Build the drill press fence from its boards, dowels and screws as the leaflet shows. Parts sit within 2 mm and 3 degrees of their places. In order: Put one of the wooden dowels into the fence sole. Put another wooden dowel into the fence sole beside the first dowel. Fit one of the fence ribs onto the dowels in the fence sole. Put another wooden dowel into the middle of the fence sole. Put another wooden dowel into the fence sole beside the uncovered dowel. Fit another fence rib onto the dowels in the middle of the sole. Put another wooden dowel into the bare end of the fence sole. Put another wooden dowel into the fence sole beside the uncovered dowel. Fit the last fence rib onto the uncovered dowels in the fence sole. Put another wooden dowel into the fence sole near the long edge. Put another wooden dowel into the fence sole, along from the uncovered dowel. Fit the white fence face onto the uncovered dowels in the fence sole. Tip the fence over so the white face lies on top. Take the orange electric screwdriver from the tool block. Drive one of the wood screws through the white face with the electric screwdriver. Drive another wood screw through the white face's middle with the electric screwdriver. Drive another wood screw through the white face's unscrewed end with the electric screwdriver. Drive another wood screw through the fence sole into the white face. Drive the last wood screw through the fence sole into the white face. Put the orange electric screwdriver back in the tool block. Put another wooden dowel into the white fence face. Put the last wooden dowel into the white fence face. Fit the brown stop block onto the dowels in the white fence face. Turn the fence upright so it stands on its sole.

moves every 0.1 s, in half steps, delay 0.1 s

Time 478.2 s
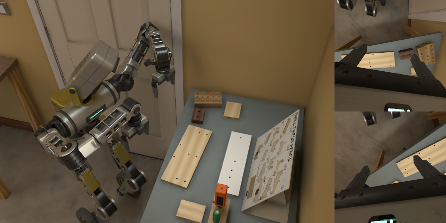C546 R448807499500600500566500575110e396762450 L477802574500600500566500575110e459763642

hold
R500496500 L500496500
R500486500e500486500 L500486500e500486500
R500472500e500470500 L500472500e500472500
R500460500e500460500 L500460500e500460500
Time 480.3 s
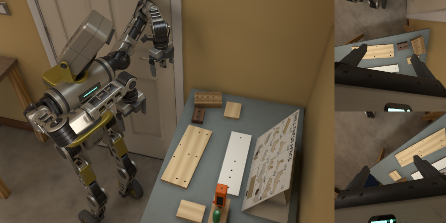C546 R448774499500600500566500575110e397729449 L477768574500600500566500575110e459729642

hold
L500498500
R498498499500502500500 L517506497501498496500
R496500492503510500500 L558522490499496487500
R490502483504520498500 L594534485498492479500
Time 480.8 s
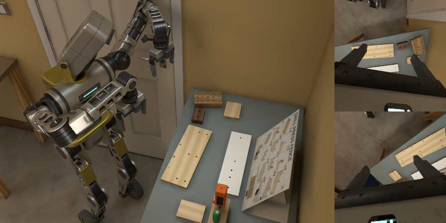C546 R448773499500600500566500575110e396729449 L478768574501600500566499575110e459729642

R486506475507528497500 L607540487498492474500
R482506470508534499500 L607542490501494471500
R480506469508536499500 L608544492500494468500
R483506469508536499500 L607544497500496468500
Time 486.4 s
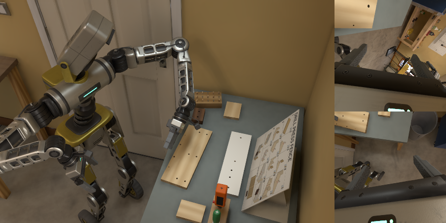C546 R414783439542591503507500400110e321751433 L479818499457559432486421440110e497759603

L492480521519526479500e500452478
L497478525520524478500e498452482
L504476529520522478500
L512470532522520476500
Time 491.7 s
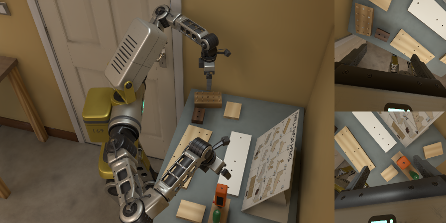C546 R528783446531591529569500427110e460751382 L529784569500600500497500400110e480728621

hold
hold
hold
hold
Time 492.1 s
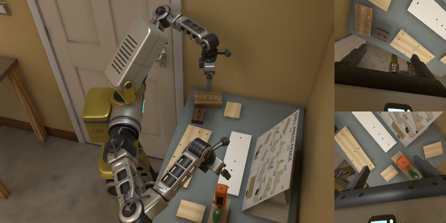C546 R528783446531591529569500427110e460751382 L529784569500600500497500400110e480728621

L498516513501498496500
L498536530500496493500
L496558548501492488500e470556543
L495572560500490486474e460574550
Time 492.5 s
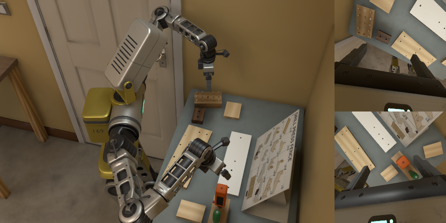C546 R528783446531591529569500427110e460751382 L529789573504600501499501400110e478730624

L496578565500490483500e447582551
L495578567503490482460e443580543
L495580567503490482461e440576534
L496580565503490482460
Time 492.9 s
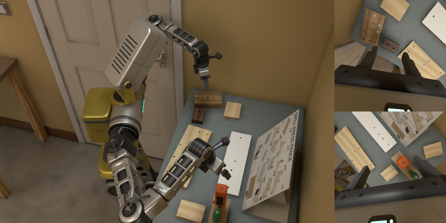C546 R528783446531591529569500427110e460751382 L528806587516599502507501400047e468747634

L496582561501490484474
L495584555500490483500
L497590547501490481500
L499590533503490482500
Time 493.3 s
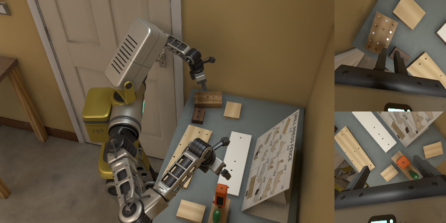C546 R528783446531591529569500427110e460751382 L527824600528596504515500401019e455759638

L500576517502492487500
L503556507501494491500
L502530501500496493500
L501510498
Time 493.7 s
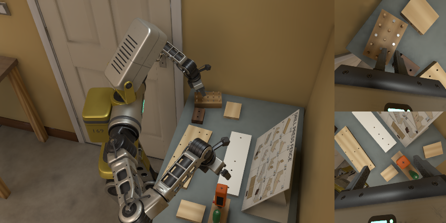C546 R528783446531591529569500427110e460751382 L527839603536593508520500402019e452762639

hold
hold
L497524498500500503500
L495546497
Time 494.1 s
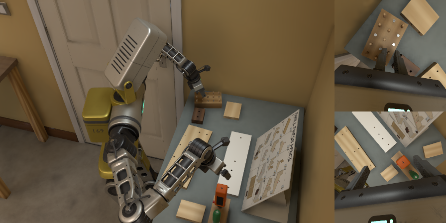C546 R528783446531591529569500427110e460751382 L527839603537593507521500402019e453762639

L497548498
L500534500e518504495
L500522500e508508496
L500514500e505506496
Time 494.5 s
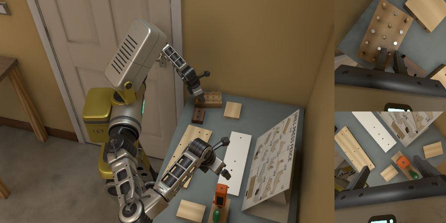C546 R528783446531591529569500427110e460751382 L527849603536593508521500402019e458762638

Le504502498
L500502500
hold
L500500500500500500481
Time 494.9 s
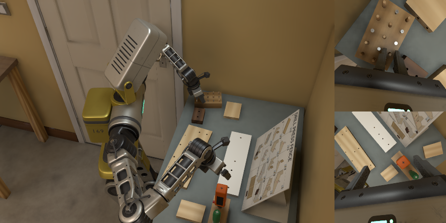C546 R528783446531591529569500427110e460751382 L527850603536593508521500402019e458763638

hold
hold
hold
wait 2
L500488500
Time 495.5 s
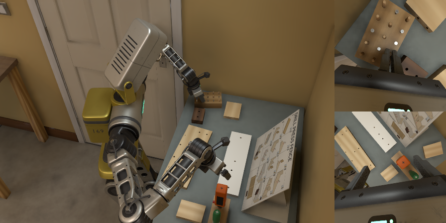C546 R528783446531591529569500427110e460751382 L527850603536593508521500402006e458763638

L500474500
L500458500
L500448500
L500444500503500502500
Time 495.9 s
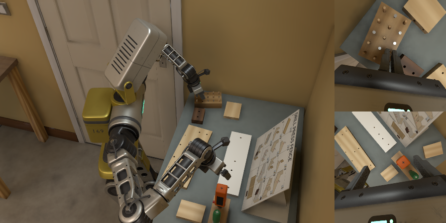C546 R528783446531591529569500427110e460751382 L527843603536593508521500402006e455762638

L500446497505498503500
L502444477508496503500
L502444452508494503500
Re500498500 L503462426508494503500e574488486
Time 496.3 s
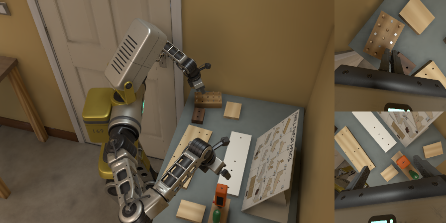C546 R528783446531591529569500427110e460751382 L527831600534593512523504403006e454762638

L504482410506496502500
L504500400503496502500
L504504400503494500500
L504510400501494498500
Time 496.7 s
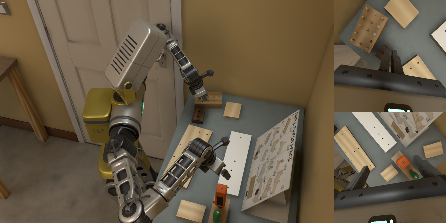C546 R528783446531591529569500427110e460751382 L527828578532593518527509404006e479759631

L504514400498494499500
L505518401497494498500e595508427
L505526406495494497500e581514422
L503546419492494497500e561526433
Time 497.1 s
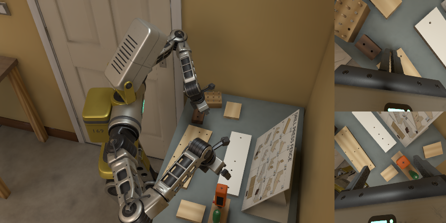C546 R528783446531591529569500427110e460750382 L529832557533593518531507405006e499761615

L501564440491492496500
L501564467492494497500
L501552488494496498500
L500528500496498499500
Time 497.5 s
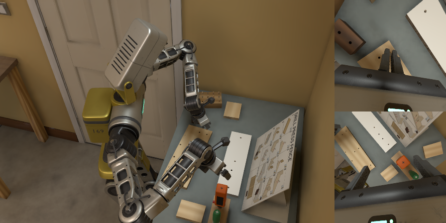C546 R528783446531591529569500427110e460751382 L529843548534593515536502407006e505768608

L499510502
hold
hold
L502514501
